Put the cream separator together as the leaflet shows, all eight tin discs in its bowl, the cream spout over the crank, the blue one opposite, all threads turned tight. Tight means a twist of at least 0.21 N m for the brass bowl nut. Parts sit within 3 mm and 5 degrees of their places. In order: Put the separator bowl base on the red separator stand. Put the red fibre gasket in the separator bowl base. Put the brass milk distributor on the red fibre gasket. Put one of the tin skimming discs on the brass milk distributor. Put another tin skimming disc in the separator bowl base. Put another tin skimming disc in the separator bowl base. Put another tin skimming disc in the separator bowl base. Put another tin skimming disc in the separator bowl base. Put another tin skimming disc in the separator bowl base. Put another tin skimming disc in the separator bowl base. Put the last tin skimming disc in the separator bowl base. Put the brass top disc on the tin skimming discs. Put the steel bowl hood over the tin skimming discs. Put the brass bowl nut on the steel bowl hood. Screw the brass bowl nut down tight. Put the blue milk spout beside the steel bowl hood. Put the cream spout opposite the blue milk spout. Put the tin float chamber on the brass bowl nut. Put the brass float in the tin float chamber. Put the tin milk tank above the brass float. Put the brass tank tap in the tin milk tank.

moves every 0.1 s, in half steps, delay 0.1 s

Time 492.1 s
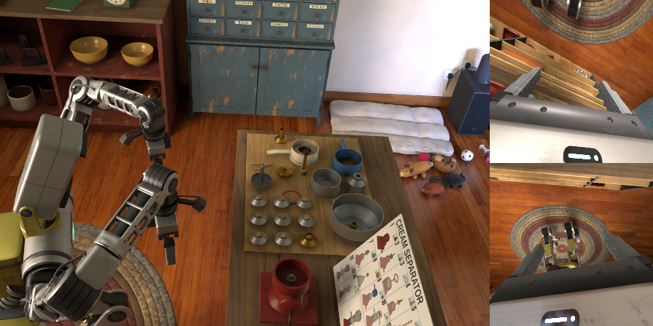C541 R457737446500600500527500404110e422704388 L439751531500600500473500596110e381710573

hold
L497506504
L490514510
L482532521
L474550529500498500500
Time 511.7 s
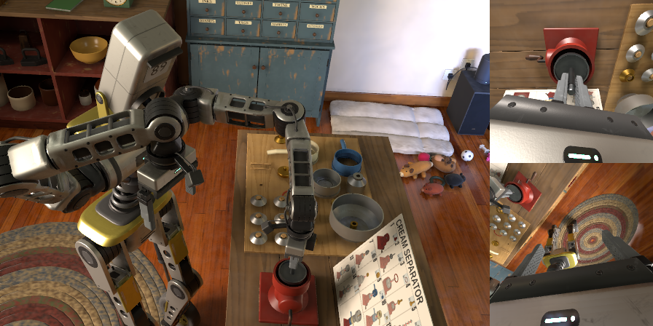C541 R467676419500600500443500418110e399644409 L540768457500600500528500596014e535697527

hold
L497498500500500500522
L497500500
hold
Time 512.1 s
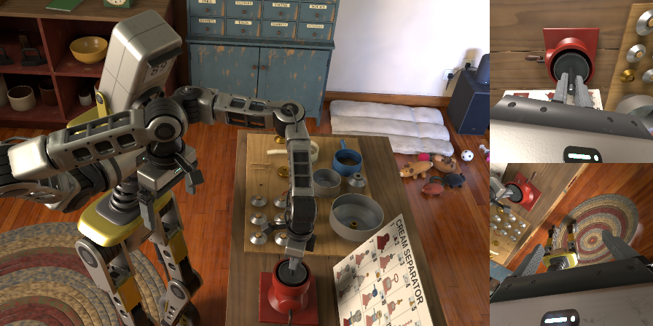C541 R467676419500600500443500418110e399644409 L540769457500600500527500596027e535697527

L501502502
hold
L500492500
L500480500
L500460500
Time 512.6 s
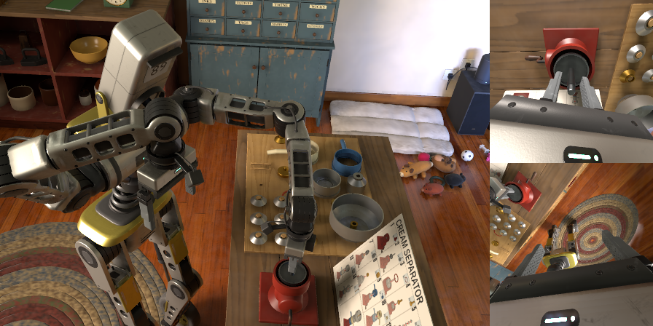C541 R467676419500600500443500418110e399644409 L540769457500600500528500596036e535697527

L500438500
L501434507
L501442517500498500500
L504468540500496500500
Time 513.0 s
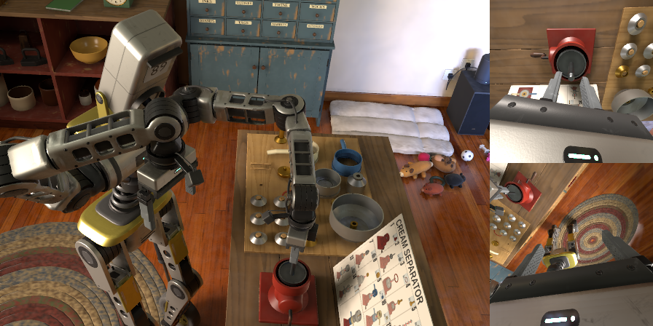C541 R466676419500600500443500418110e399644409 L540757458500600500528500596036e535692529

L506496565500494500490
L508520586501492502500e510498579
L509536596501490502500
L510546600500490500500
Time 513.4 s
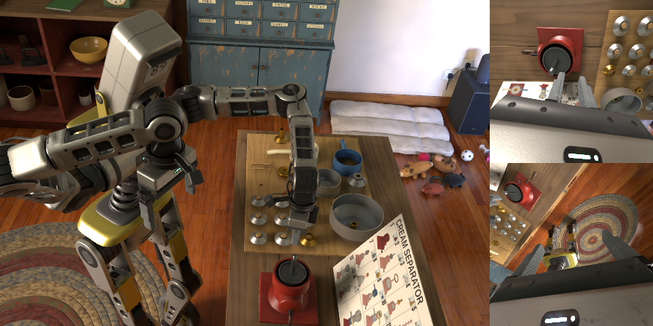C541 R466676419500600500443500418110e399644409 L542755470500600500524500597026e537689542

L509550603500490500500
L509550603501488502500
L508548602501488502500
L510548600500488500500
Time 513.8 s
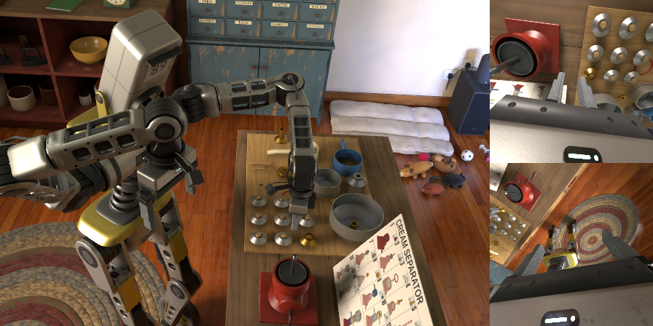C541 R466676419500600500443500418110e399644409 L544765492500600500516500599026e537694562

L511548602500488500500
L509546603500488500500
L509546603502490499500
L509544603502490499500
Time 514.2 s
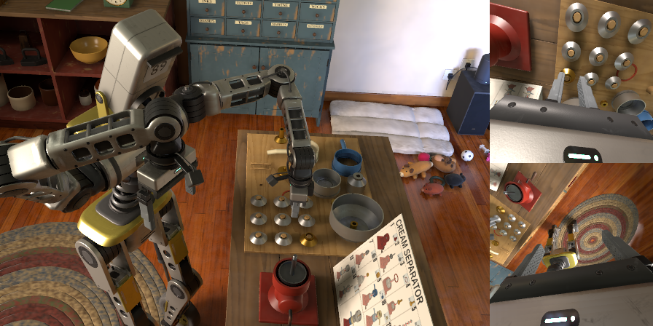C541 R467676419500600500443500418110e399644409 L546775514500600500507500600026e530699582

L509544603501488502500
L511542605500488500500
L512542606500488500500
L509540603500490500500
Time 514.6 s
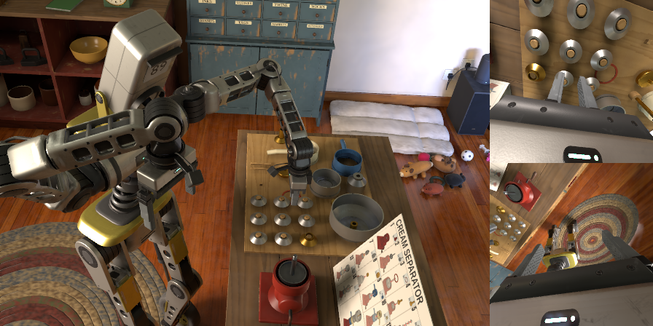C541 R466676419500600500443500418110e399644409 L548785536500600500498500600026e520702597

L508540599500490500500
L509542583502492499500
L507544562502494499500
L503540536
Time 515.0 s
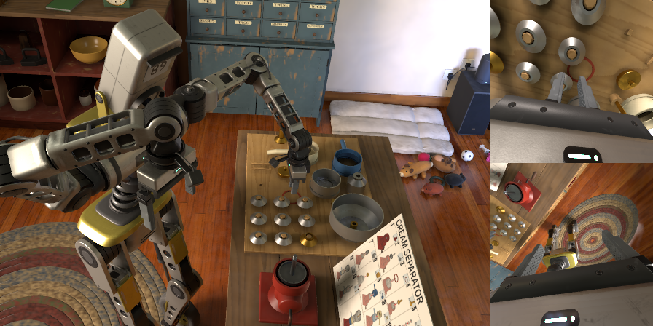C541 R466676419500600500443500418110e399644409 L550794557500600500491500600026e510703606

L501534514
L501522502
hold
hold
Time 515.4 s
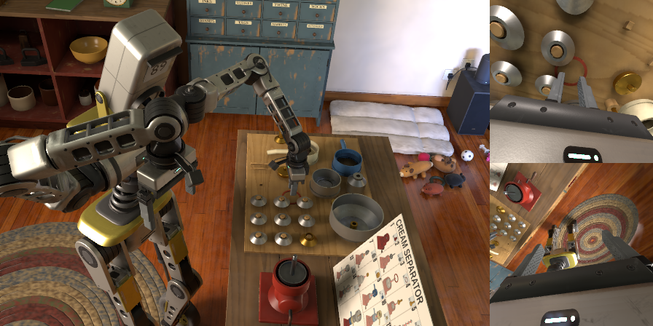C541 R466676419500600500443500418110e399644409 L550801562500600500490500600026e511704606

L499500498
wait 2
L500502500
L500508500
L500516500
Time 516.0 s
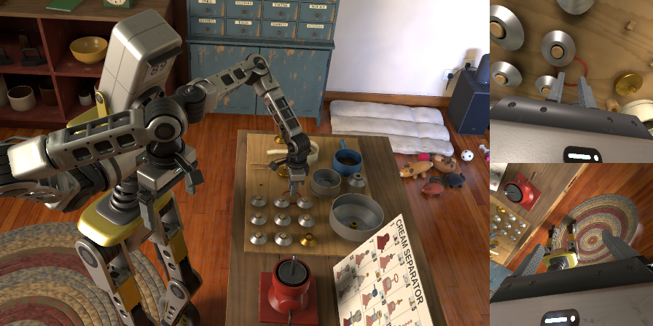C541 R466676419500600500443500418110e399644409 L550801562500600500490500600026e511704605

L500526500
L500530500
L500524500
L500514500
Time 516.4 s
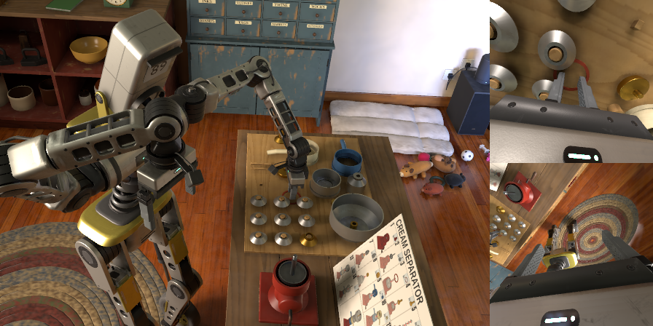C541 R466676419500600500443500418110e399644409 L550806562500600500490500599026e513705603

L500506500
L500504500498500501515
hold
hold
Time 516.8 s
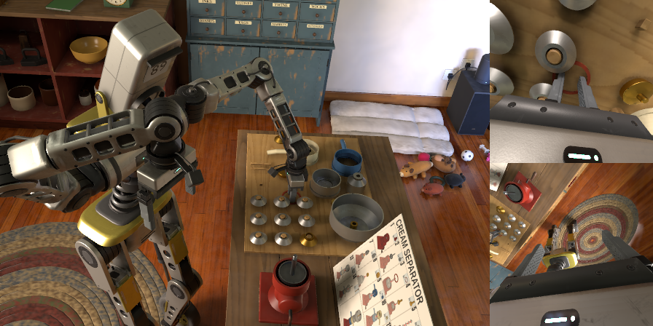C541 R466676419500600500443500418110e399644409 L550808562500600500490500599033e514705602

hold
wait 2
L503496510
L506494521
L507496525
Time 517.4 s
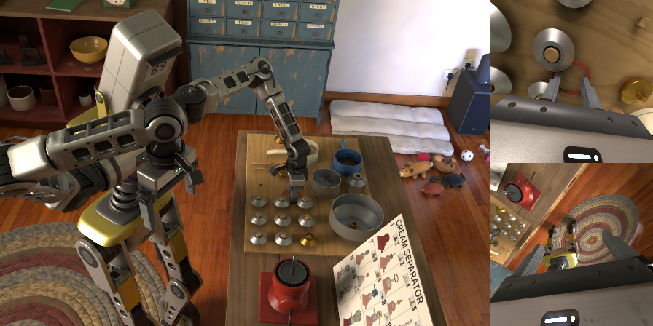C541 R467676419500600500443500418110e399644409 L551808563500600500490500600037e514705603

L506496523
L504488515
L501474504
L500454497
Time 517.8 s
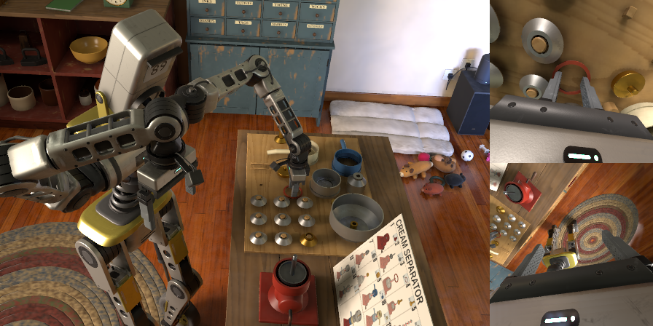C541 R467676419500600500443500418110e399644409 L552806567500600499490501600037e512705605

L500434490
L497420471
L494416448
L492426427
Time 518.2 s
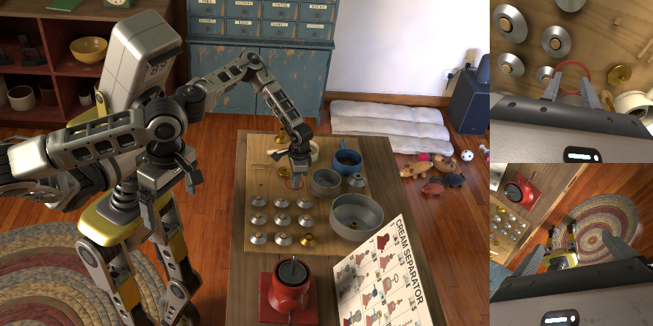C541 R466676419500600500443500418110e399644409 L551791563500600499490501599037e507703609

L492438414
L491448404
L490456400
L489460398
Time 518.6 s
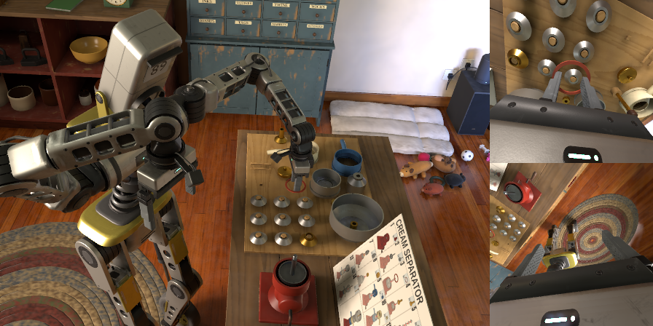C541 R466676419500600500443500418110e399644409 L549778544500600500490500600037e512703605

Re498500501 L489462398e559486436
L491464397
L491464397
L488466396
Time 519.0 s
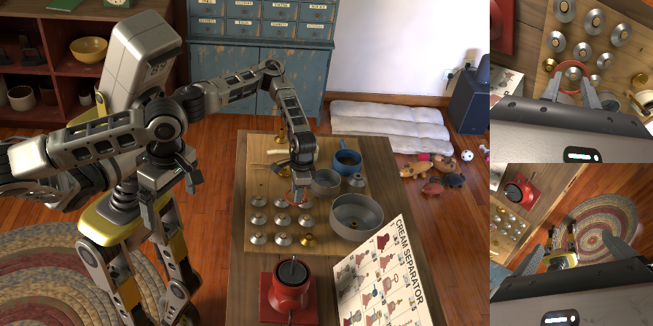C541 R466676419500600500443500418110e399644409 L547770522500600500490500599037e524700591

L491466397500500500500
L491466397
L491466397
L489466395
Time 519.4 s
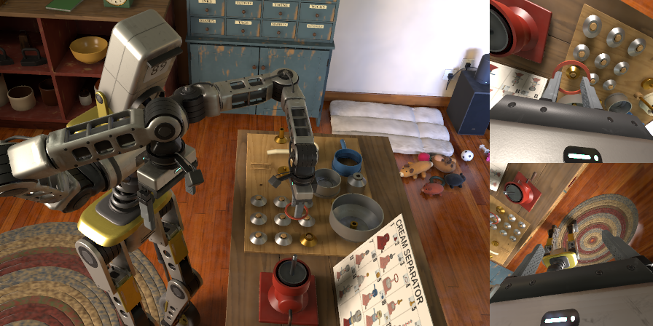C541 R467676419500600500443500418110e399644409 L545762500500600500490500599037e534698573

L488466396e517478401
L489468395
L491470397
L490478400
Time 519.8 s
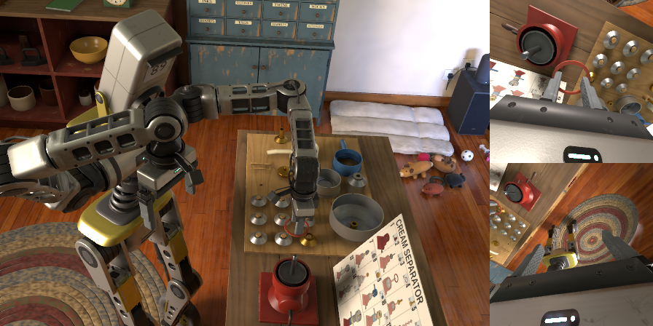C541 R466676419500600500443500418110e399644409 L543755477500600500490500599037e538694552

L490486405
L492506427
L495528450
L498556476
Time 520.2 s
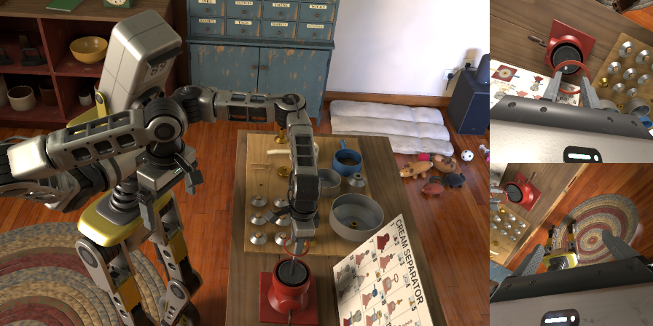C541 R466676419500600500443500418110e399644409 L540754459500600500490499599037e536693532

L501574492
L502580499
L500572500
L498554501
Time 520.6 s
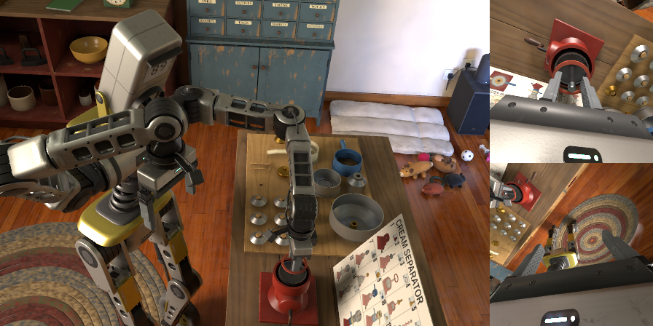C541 R467676419500600500443500418110e399644409 L540769457500600500490500599037e536700528

L501534502
L500514500
hold
L500500500
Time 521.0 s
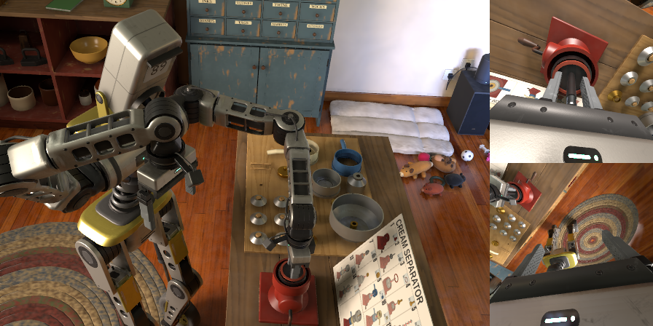C541 R467676419500600500443500418110e399644409 L540776457500600500490500599037e535705528

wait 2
L500504500
L500508500
L500516500
L500518500
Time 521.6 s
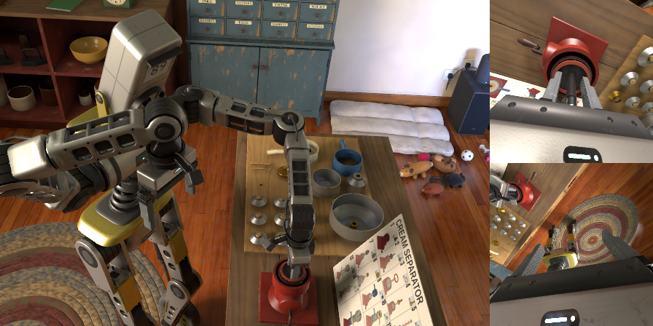C541 R466676419500600500443500418110e399644409 L540777457500600500490500599037e535705527

L500512500
hold
hold
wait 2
L500500500500500500490
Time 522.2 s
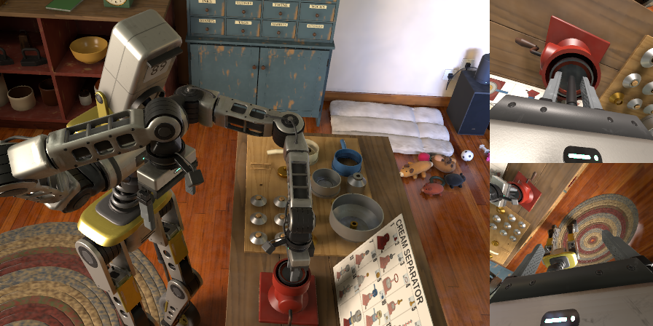C541 R466676419500600500443500418110e399644409 L540779457500600500490500599037e535706527

hold
hold
hold
L500494500
L500482500
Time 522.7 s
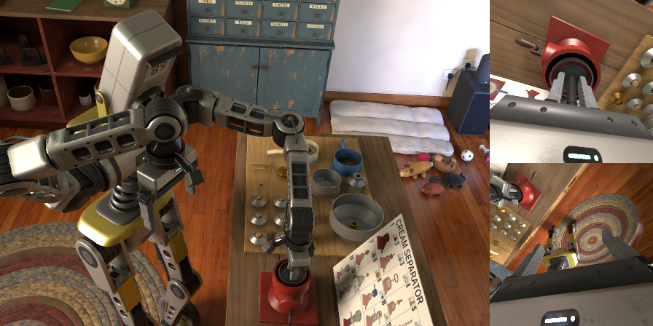C541 R466676419500600500443500418110e399644409 L540779457500600500490500600027e535706527

L500460500
L500438500e504462505
L500418500
L499408498
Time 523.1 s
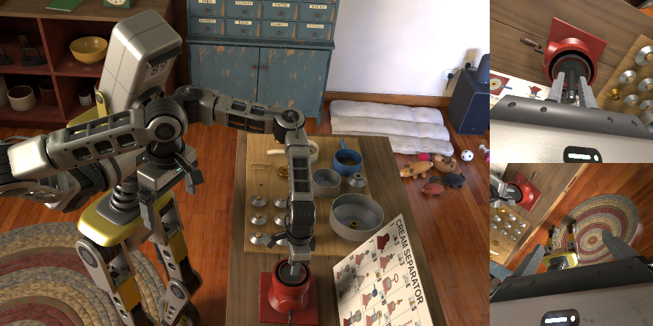C541 R467676419500600500443500418110e399643409 L541771457500600500490500599027e536702528

L499418508500498500500
L500440526500496500500
L502466553501494502500
L503488583501490502500
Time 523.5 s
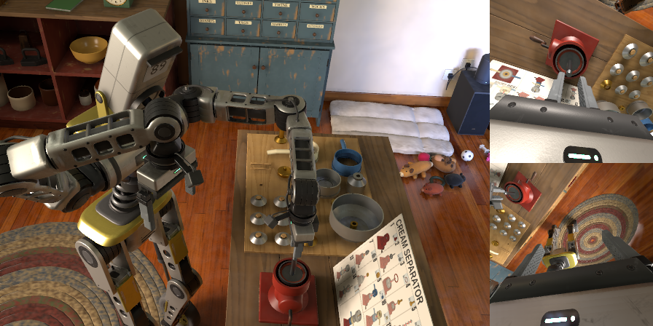C541 R466676419500600500443500418110e398643409 L540754460500600500489501599027e536693532

L504504603500486500500
L503514611500486500500
L503518611500486500514
L503522611501484502500
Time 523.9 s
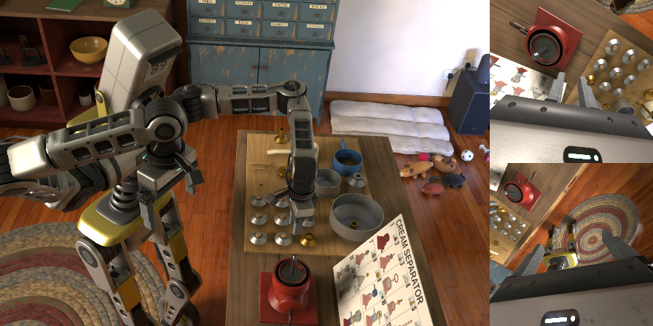C541 R467676419500600500443500418110e398643409 L541754480500600499480501598027e538693552

L503524611501484502500
L503524611501484502500e467506605
L503524611502484499500
L502522610502482499500
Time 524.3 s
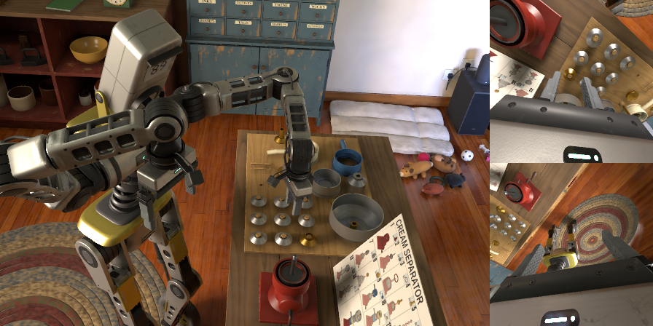C541 R467676419500600500443500418110e399644409 L542759504500600499469500595041e533696575

L503522611501482502500
L501522612501482502500
L503522611501482502500
L503522611500482500500
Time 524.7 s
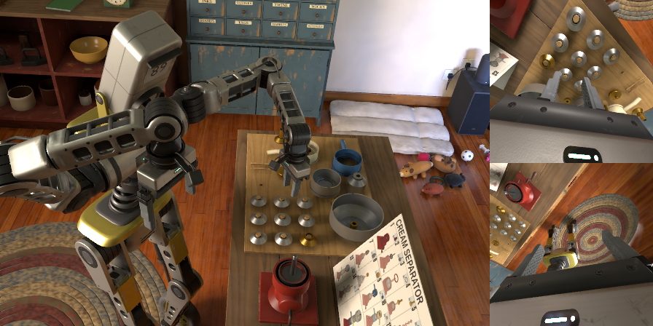C541 R467676419500600500443500418110e399644409 L542764527500600499456500590041e521700596

L504520613502484499500
L503520611502484499500
L503520611501482502500
L504518613501482502500
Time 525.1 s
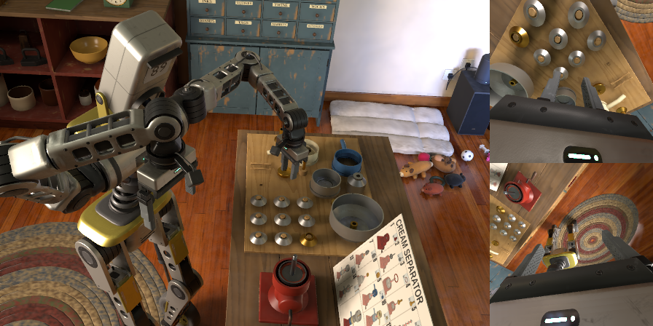C541 R466676419500600500443500418110e399644409 L543768551500600500446500584041e503704611

L504516613500482500500
L503516611502482499500e431506526
L501518612502482499500e434510520
L504518613500482500500e443508516
